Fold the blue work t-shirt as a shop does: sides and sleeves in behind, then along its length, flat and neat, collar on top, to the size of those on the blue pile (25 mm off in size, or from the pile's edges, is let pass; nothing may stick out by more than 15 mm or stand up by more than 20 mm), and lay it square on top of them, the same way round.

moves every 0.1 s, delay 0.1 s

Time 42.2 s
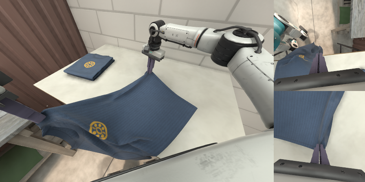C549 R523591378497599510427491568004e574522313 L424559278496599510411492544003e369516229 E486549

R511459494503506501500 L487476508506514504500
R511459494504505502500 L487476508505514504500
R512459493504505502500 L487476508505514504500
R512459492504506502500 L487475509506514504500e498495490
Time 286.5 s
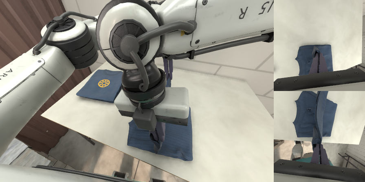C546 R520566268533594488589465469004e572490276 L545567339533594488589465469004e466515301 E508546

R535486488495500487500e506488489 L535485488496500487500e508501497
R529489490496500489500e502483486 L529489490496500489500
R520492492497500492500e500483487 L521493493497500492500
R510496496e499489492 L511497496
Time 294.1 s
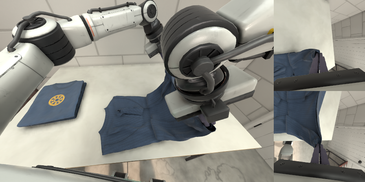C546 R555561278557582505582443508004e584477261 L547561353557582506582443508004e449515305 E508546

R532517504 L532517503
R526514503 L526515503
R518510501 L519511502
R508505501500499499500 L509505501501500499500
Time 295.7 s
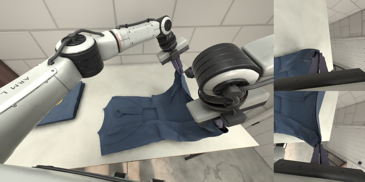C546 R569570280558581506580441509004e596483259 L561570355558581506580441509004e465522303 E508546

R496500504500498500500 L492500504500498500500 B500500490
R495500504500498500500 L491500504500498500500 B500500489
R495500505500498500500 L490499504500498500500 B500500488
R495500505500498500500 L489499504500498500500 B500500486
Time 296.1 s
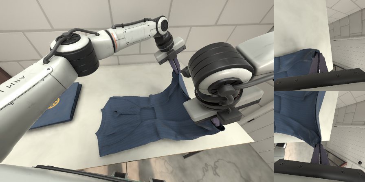C546 R567570282558581508580441511004e594483261 L557570357558581508580441511004e460522304 E508546

R494500506500497500500 L487500505500498500500 B500500485
R493500506500497500500 L486500506500497500500 B500500484
R492500507500497500500 L484500506500497500500e484495503 B500500484
R491500508500497500500 L483500506500497500500 B500500483
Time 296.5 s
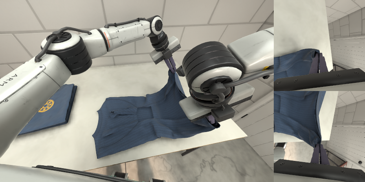C546 R565570285558581510580441514004e592483262 L552570359558581510580441514004e454521305 E508546

R491500508500497500500 L483500506500497500500 B500500482
R491500508500497500500 L482500505499497500500 B500500481
R490500508501496500500e490497503 L481500506500496500500 B500500480
R489500508501496500500 L480500506500496500500 B500500479
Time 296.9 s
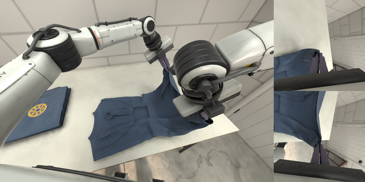C546 R561570288557581512579441518004e589483265 L545570361557581512579441517004e448520306 E508546

R489500508500496500500 L479500506500496500500 B500500478
R489500509500496500500 L478500506500496500500 B500500478
R488500509500495500500 L476500506500496500500e479495499 B500500478
R486500509500495500500 L475499505500496500500e478494498 B500500477
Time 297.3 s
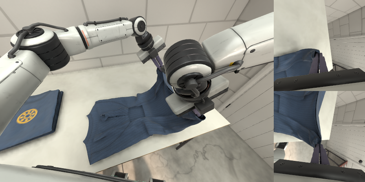C546 R556570292556581517578441523004e584483266 L534570364556581517578441523004e437519307 E508546

R486499509500496500500 L475499505500496500500e478497498 B500500476
R487500509500496500500 L475501505499495500500e480498498 B500500476
R486501509500495500500 L474501505499495500500 B500500476
R485500509500495500500 L474500504500495500500 B500500476
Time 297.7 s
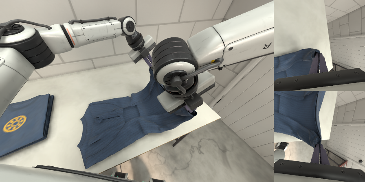C546 R550570296555581520576441527004e580483269 L525570366555581520576441528004e429518305 E508546

R485499508500495500500 L473499504500495500500 B500500476
R485500508501495500500 L473499503500496500500 B500500475
R485500508501495500500 L473500502500496500500e478496493 B500500475
R484500508500495500500 L473500502500495500500 B500500476
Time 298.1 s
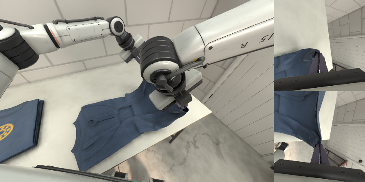C546 R544570299554581524574441533004e575484271 L513570368554581524574441533004e419517303 E508546

R484500508500495500500 L472500502500495500500 B500500476
R484500507500495500500 L472500501500495500500 B500500476
R484500506500495500500 L473500500500495500500 B500500476
R484500506500495500500 L473500500500495500500 B500500476
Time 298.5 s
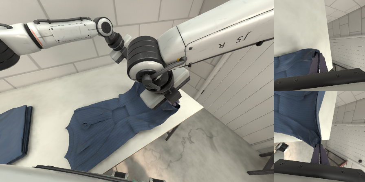C546 R536570303552581529571441539004e569485273 L499570369552581529571441539004e408516300 E508546

R484500507500495500500 L474500500499495500500e482497490 B500500476
R484500506500495500500 L474500499499495501500 B500500477
R484500505500495501500 L474500499500496501500 B500500478
R484500505500495501500 L473501498500496500500 B500500478
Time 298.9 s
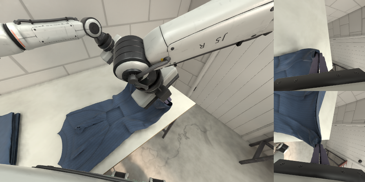C546 R529570306549581532567441545004e564486274 L488569368549581532568442545004e400516295 E508546

R484500505500495500500 L474500498500495500500 B500500479
R485500504501496500500 L476499497500495500500 B500500480
R486500504501496500500 L477500497500496500500 B500500480
R486500504500496500500 L478500497500496500500e485499488 B500500481
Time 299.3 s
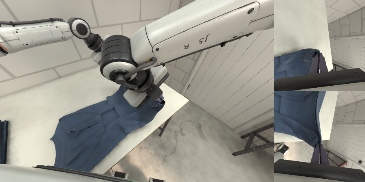C546 R523570307547581535565441548004e560486275 L478570367547581535565441549004e393517290 E508546

R486500503500496500500 L479500497500496500500e486498488 B500500482
R487499503500496500500 L479500496500496500500e487499488 B500500483
R487500502500496500500 L479501496500497500500 B500500483
R488500502500496500500 L481499497500497500500 B500500484
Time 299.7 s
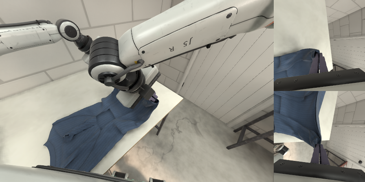C546 R516570309544581538561441553004e555487276 L467570366544581539561441553004e386517285 E508546

R488500502500496500500 L482500496500497500500 B500500486
R489500502500497500500 L483500496500497500500 B500500487
R490500502500497500500 L484500496499497500500 B500500488
R491500501500497500500 L486500497499497500500 B500500489
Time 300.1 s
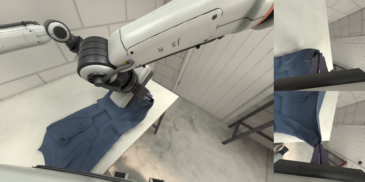C546 R511570310542581540558441556004e552488276 L459570364543581541559441556004e381518280 E508546

R491500501501498500500 L487500497500497500500 B500500490
R492500501501498500500 L488499496 B500500491
R493500501500498500500 L489499497500498500500 B500500493
R494500501500498500500 L490500498500498500500 B500500494
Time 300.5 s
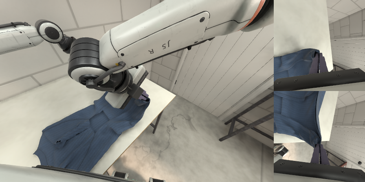C546 R507570310541581543556441558004e550488276 L453570363541581542556441558004e378519276 E508546

R494500500 L492500497 B500500495
R495500500500499500500 L494500497500499500500 B500500497
R497500500500499500500 L495500498 B500500498
R498500500500499500500 L495500499500499500500
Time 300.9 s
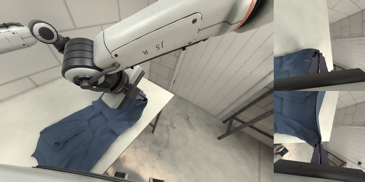C546 R505570311540581543555441559004e548489276 L450570362540581543555441559004e376520274 E508546

R498500500500499500500
R498500500 L498500500
L498500500
R499500500
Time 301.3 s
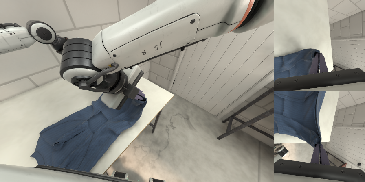C546 R504570311540581544555441560004e548489276 L449570361540581543555441560004e376520273 E508546

hold
hold
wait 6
R505505505 L505505505
R510510511499500501500 L511510511499500501500
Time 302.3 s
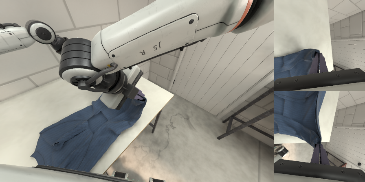C546 R504570311540581544555441560004e548489277 L449570362540581543555441560004e376520274 E508546

R517516517 L517517517
R521520521499500501500 L520521521499500502500
R522523522498500502500 L521523523499500502500
R522523523498500502500 L522523523498500501500
